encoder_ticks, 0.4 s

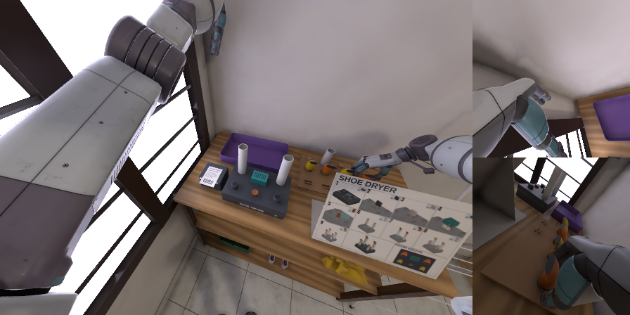R joints 84 69 -106 53 146 -65 -106, 595 -695 52, 0 -1 -100, 39 92 -1, 62, tips 21 17 153, 34 99 155, 9 99 155. L joints 106 -5 -36 28 22 -101 13, 924 46 549, -26 23 -94, -96 -4 26, 119, tips 21 14 152, 30 -130 154, 6 -130 154. Torso joints 551. Base. Camera 132 -4 712, 69 -3 -72, -5 -100 0
3007,2835,842,2650,3713,1304,847,62,21,17,153,34,99,155,9,99,155,3252,1993,1641,2371,2294,903,2196,119,21,14,152,30,-130,154,6,-130,154,551,0,0,2048

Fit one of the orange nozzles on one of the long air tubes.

3005,2834,843,2650,3713,1306,846,50,21,24,153,34,93,155,9,94,155,3252,1993,1641,2371,2294,903,2196,119,21,13,152,30,-130,154,6,-130,154,551,0,0,2048
